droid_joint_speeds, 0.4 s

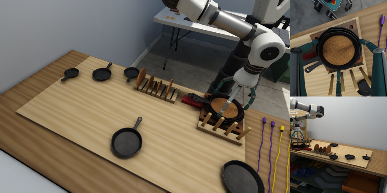R joints 46 77 -78 134 61 -75 54, 362 -328 80, 0 0 -100, 99 11 0, 157, tips 0 -84 200, 74 43 200, -74 43 200. Torso joints 485. Base. Camera 715 -824 596, -66 18 -73, 20 98 6

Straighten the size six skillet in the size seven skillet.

[0.00, 0.00, 0.00, 0.00, 0.00, 0.00, 0.00, 0.25, 0.000, 0.025, 0.004, -0.029, -0.013, 0.005, 0.032, -0.018, 0.005, 0.000, 0.000, 0.000, 0.000]
